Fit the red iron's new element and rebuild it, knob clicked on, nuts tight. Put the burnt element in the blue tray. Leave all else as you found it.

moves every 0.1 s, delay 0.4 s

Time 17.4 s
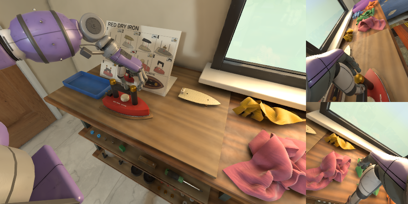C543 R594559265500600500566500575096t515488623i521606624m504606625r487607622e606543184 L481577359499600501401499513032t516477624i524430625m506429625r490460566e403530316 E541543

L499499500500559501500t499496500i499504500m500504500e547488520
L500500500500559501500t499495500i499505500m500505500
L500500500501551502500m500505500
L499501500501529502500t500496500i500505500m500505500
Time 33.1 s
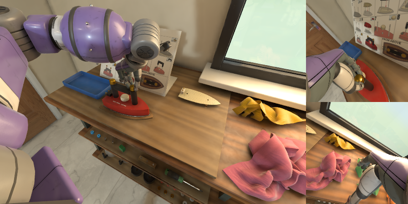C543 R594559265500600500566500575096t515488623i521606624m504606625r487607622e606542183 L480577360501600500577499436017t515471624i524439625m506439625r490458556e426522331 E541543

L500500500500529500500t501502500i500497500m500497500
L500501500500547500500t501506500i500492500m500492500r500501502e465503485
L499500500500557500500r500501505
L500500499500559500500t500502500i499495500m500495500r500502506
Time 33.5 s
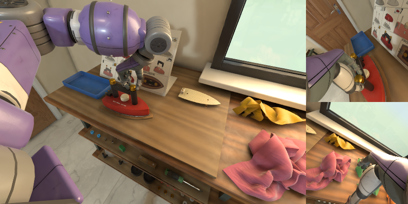C543 R594559265500600500566500575096t515488623i521606624m504606625r487607622e606542183 L480577359500600500591500458020t515473625i525438625m506437625r490458556e432520333 E541543

L500500499500558500500m500499500r500501506
L500500500500558500500r500501505
L500500500500559500500
L500500500500558499500r500500502
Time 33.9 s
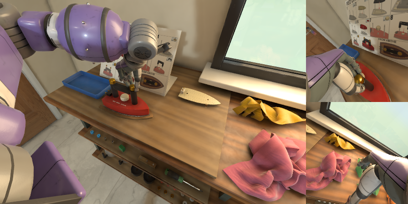C543 R594559265500600500566500575096t515488623i521606624m504606625r487607622e606542183 L480576360500600500554500416032t516478625i524431625m507430626r490459558e420521328 E541543

L500500500500556499500
L499499501500552499500
L500499501499550499500
L500500501499550499500
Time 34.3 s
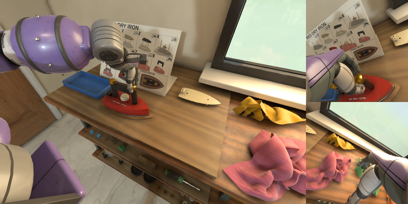C543 R594559265500600500566500575096t515488623i521606624m504606625r487607622e606542183 L481576359498600500476499403033t516477625i524430625m507429626r490460565e402530315 E541543

L500500500499552499500
L500500500499554499500
L501499500499557499500
L501499500499557499500e536483532
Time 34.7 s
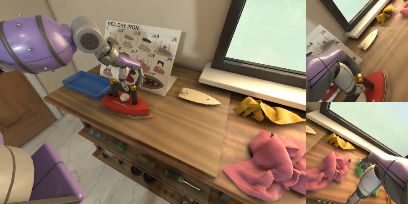C543 R594559265500600500566500575096t515488623i521606624m504606625r487607622e606542183 L480576359498600500415499447032t516477625i524430625m507429626r490460566e397533309 E541543

L501500500500559500500
Re500498499 L500500500500559500500e546482531
L500501500500559501500
L500499501500557501500
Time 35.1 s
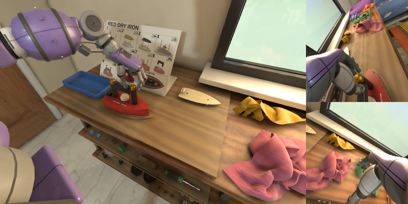C543 R594559265500600500566500575096t515488623i521606624m504606625r487607622e606542183 L480576359499600500402499519032t516477625i524430625m507429626r490460566e404529317 E541543

L500500500500558501500t499493500i500505500m500506500e545490518
L500500500500559501500
L500499500500546502500t500493500i500505500m500506500
L500500499500523502500t500494500i500505500m500506500
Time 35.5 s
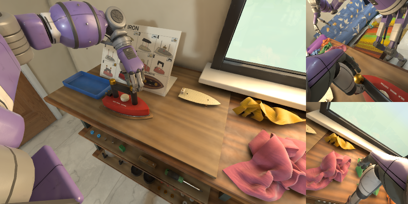C543 R594560265500600500566500575096t515488623i521606624m504606625r487607622e606542183 L480577359501600501449500586032t516477625i524430625m507429626r490460566e422523329 E541543

Lt500499499i500505500m500506500
Li500505500m500501500
Lt500495499i500501500m500502499
Lt500487497i500502499m500504498r500500499
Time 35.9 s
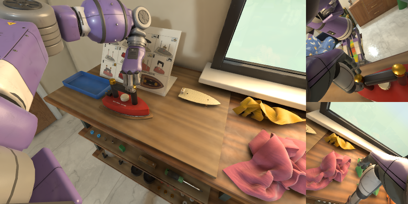C543 R594559265500600500566500575096t515488623i521606624m504606625r487607622e606542183 L480576359501600500522500598022t515472625i524434625m507435626r490460566e437521335 E541543

L500500501500499500500t501481496i499505498m499508497r500500497
Lt501483496
Lt501485496i499506498r500500497
Lr500500497
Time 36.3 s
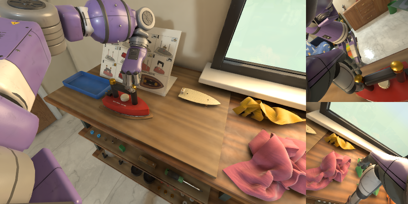C543 R594559265500600500566500575096t515488623i521606624m504606625r487607622e606542183 L480577359500600500527500596020t515472625i524438626m507437626r490460566e437521335 E541543

hold
L500500500500493500500r500500497e498497499
L500500500500473500500
L500500500500453500500r500499497
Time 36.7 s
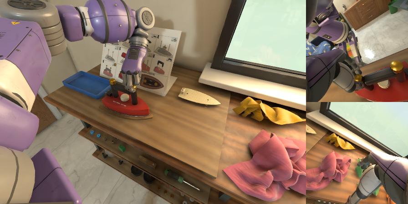C543 R594559265500600500566500575096t515488623i521606624m504606625r487607622e606542183 L480577359501600500526500597017t516470625i524438625m506438626r490460562e438521335 E541543

L499500500500444500500e462506486
L500500500500442500500t501484495i499507498m500508497r500499498
L500500500500441500500t502483494i498508497m500509496r500499498
L500500500500441499500t502481494i498509497m500510496
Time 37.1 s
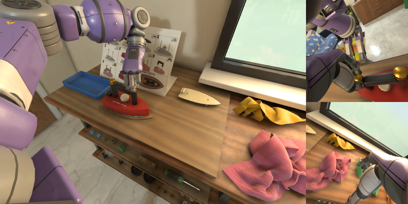C543 R594559265500600500566500575096t515488623i521606624m504606625r487607622e606542183 L480577359500600500501500600017t515470625i524438625m506438626r490460559e435520334 E541543

L500500500501442499500t503481494r500499499
L500500500501443499500r500499499
L500500500500444499500
L500500501500443499500
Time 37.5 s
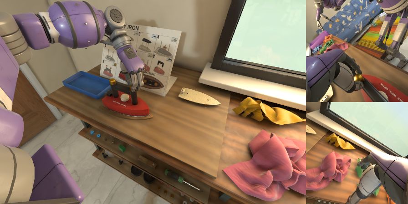C543 R594559265500600500566500575096t515488623i521606624m504606625r487607622e606542183 L480577359499600500427499568016t515469625i524438625m506438626r490458556e419524328 E541543

L500500501500446499500
L500500501500448500500
L500500501500450500500e496504493
L500500501500449500500
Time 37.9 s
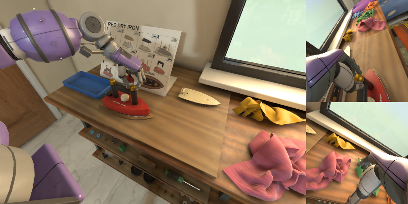C543 R594559265500600500566500575096t515488623i521606624m504606625r487607622e606542183 L480577359499600500400499494016t515469625i524438625m506438626r490457555e402530315 E541543

L500500501500447499500
L500500501500445500500
L500500501500441500500
L500500501501441500500
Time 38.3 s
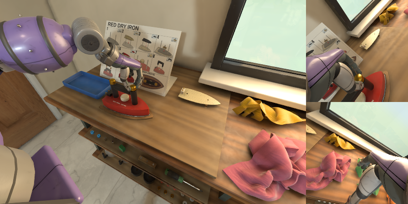C543 R594559265500600500566500575096t515488623i521606624m504606625r487607622e606542183 L480577359499600500430499429016t515469625i524438625m506438626r490457555e396533309 E541543

Re500501500 L500500501500440500500e547480536
L499500501500441501500
L499500501500441501500
L499500500499441501500e547487521
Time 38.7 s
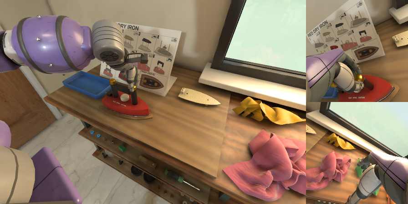C543 R594559265500600500566500575096t515488623i521606624m504606625r487607622e606542183 L480577359500600499501499400016t515470625i524438625m506438626r490457555e404529317 E541543

L499500500499453501500t501490497i499504499m500504498e536487514
Lt501500500i500499500m500501500
Lt500501500m500499500
Lt501501500i500498500m500498500
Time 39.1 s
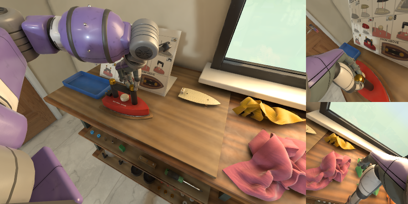C543 R594559265500600500566500575096t515488623i521606624m504606625r487607622e606542183 L480577359501600500574500433016t515470625i524438625m506438626r490457555e423523330 E541543

L500500500500513500500t500501500i500498500m500497500
L501500501500535500500t500501500i500497500m500497500
L500500500500552499500t500506499i500493500m500493500r500501504
L499500499500558499500r500501505
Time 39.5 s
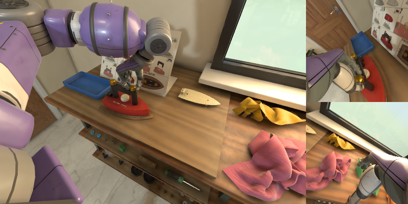C543 R594560265500600500566500575096t515488623i521606624m504606625r487607622e606542183 L480577360500600500591500458020t515473625i524437625m506438626r490457555e432520333 E541543

L500500499500558500500t500503499r500500507
L501500500500558500500r500501506
L500500500500559500500t500499500r500501505
L499499500500559499500r500502503e462522463
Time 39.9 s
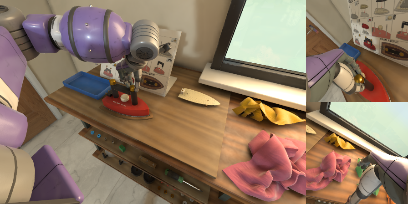C543 R594560265500600500566500575096t515488623i521606624m504606625r487607622e606542183 L480577360500600500558500418028t515476625i524432625m506432626r490458557e423522330 E541543

L500499500500557499500r500501502
L500499501500555498500
L500499501500551498500
L500500500500550498500
